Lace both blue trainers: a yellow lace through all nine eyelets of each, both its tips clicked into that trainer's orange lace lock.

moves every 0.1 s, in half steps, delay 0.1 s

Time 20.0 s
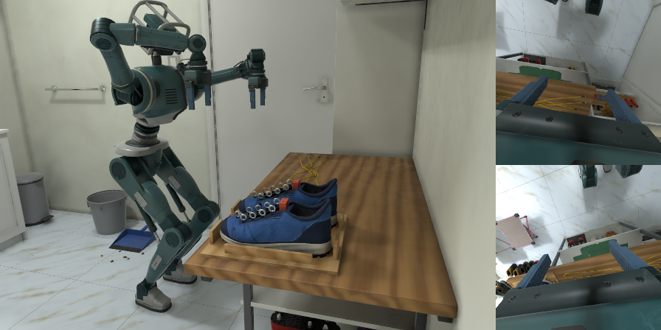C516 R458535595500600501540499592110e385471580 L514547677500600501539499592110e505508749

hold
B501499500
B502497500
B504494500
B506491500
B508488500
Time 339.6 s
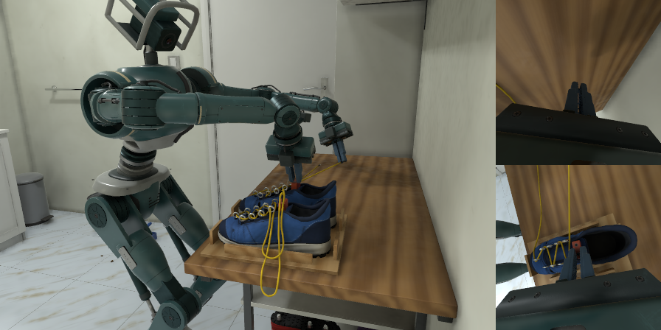C516 R530570483519588544590502457008e449516438 L583585569515583446573454450004e520534650

hold
hold
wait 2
L486492479500500502500
L473482454496500506500
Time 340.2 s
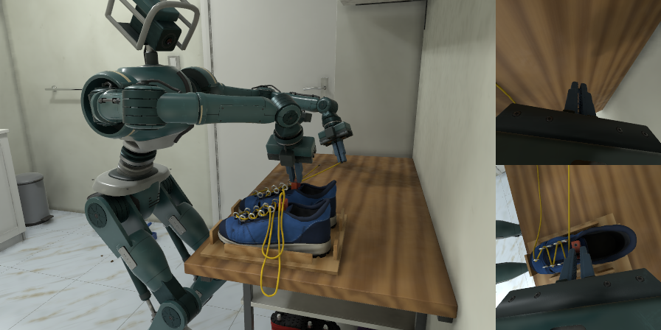C516 R530570483519588544590502457008e449516438 L583584569515583446573454450004e520534649

L459470431493500509500
R498500500 L452464419491500511500
R496484498 L448460413491500513500
R494466494502500498510 L446462412491500513500e520490467
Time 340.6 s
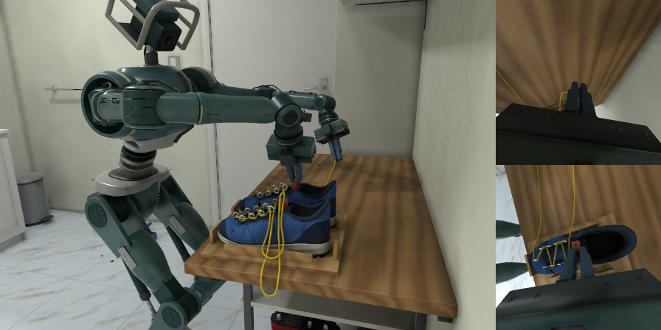C516 R530570483519588544590502457008e448516438 L574578554510581442576456452004e523534644

R498462500503500492500 L444462412489500513500
R505472508505500488500 L444462412489500513500
R509480515507500485500 L444462414489500513500
R512482521509500481500 L444462414489500513500
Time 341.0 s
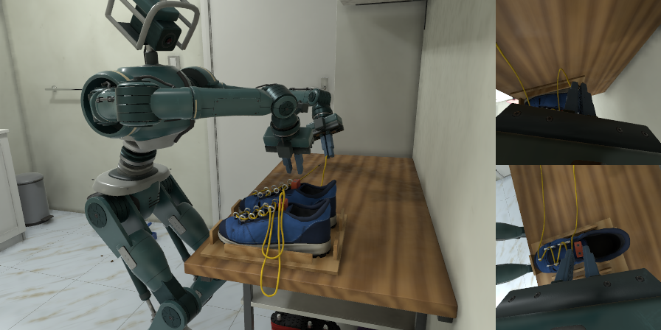C516 R530564483523586546590499457018e446515437 L563571538503578437580460455004e526533638

R512482523509500479500 L442462414487500515500e517496455
R512482523509502479500 L442464414487500515500e517494451
R512482523509502481500 L446470420487500515500e515496451
R512484523509500481500 L451476425489500513500
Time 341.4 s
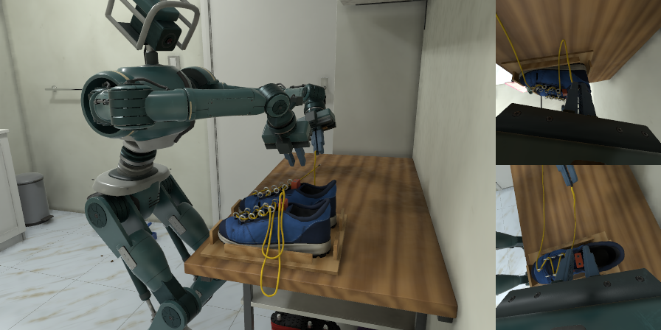C516 R532560488535579550589488456018e443516435 L551563520496572431584465459004e529532629

R512488521509500483500 L459496433493500509500
R509496519507500487500 L468512438
R507508520 L477522452
R507514520 L486518467
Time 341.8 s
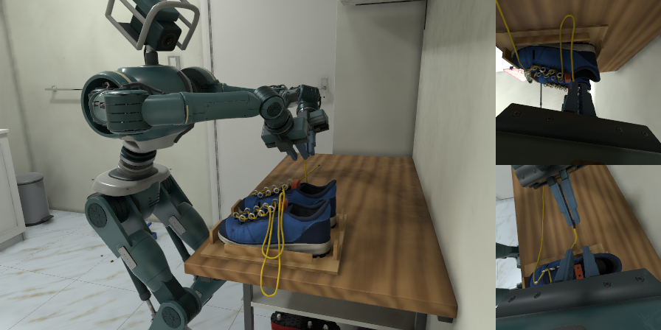C516 R535558492544571555587480455018e442518434 L541562504491568427586468460004e531533616

R505512514500500498500 L493510484
hold
hold
hold
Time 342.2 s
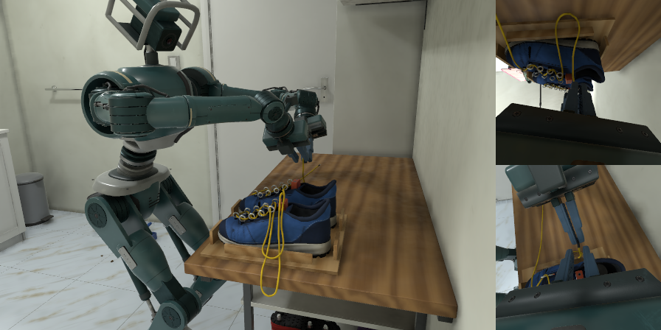C516 R536560495545571554587479455018e443519435 L540564501491568427586468460004e532534615

hold
L500500500
hold
hold
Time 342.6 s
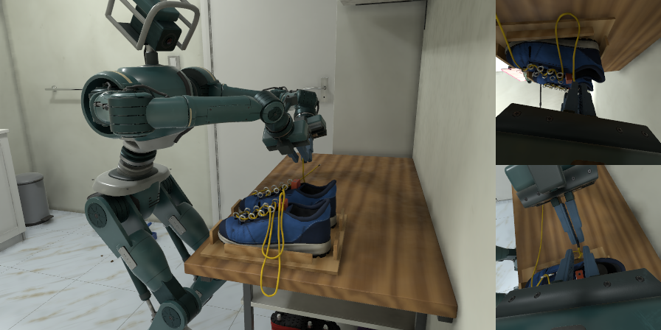C516 R536560495545571555587479455018e443519435 L540564501491568427586468460004e532534615

hold
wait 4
R506504506502500500500
R511508511504500500500
R511508513504498500500
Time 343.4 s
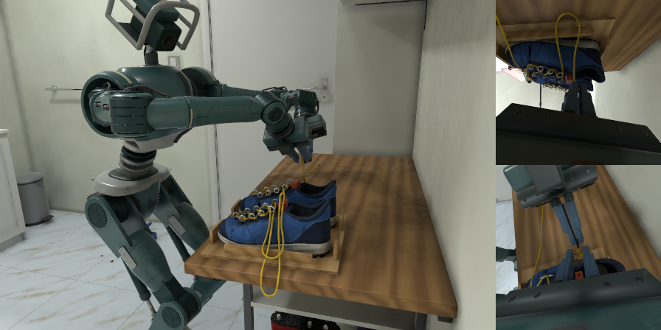C516 R536560495545570555587480455018e443519435 L540564501491568427586468460004e532534615

R507504512
R503502508502500500500
R502502502
hold
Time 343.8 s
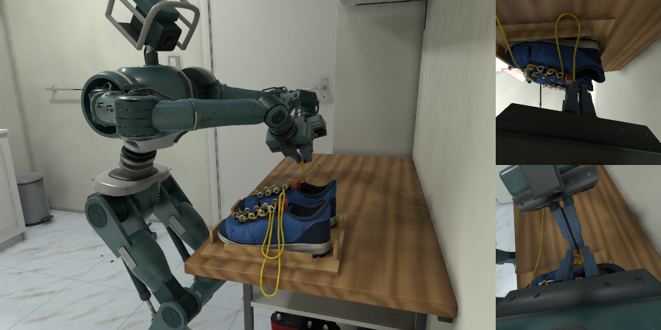C516 R538561497545569557587480455018e445520436 L540564501491568427586468460004e532534615

hold
R500500500500500500482
hold
hold
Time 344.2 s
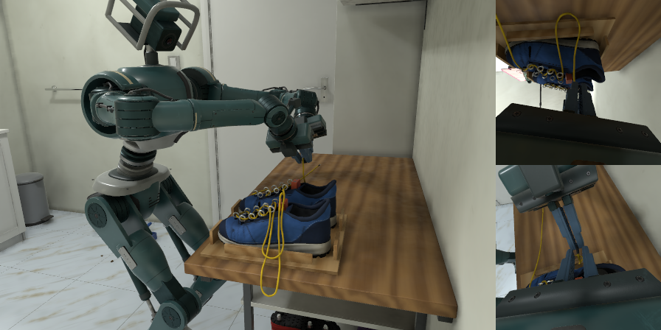C516 R538561497545569557587480455007e445521436 L540564501491568427586468460004e532534615

hold
hold
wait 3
L500498500500500500510
L500498500500500500506
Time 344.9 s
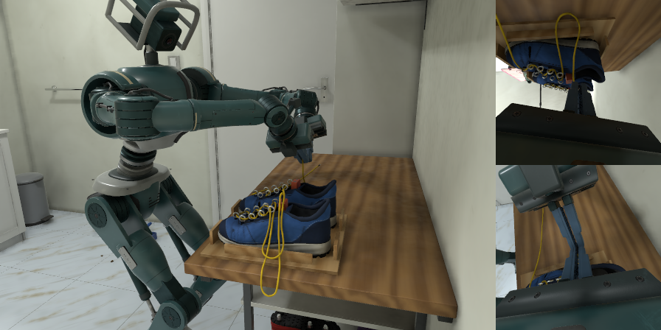C516 R538561497545569557587481455004e445521436 L540564501491568427586468460004e532534615

hold
hold
R498498498498498500500 L505504512500500500520
R498496496 L516508531
R496496496492492499500 L521510541
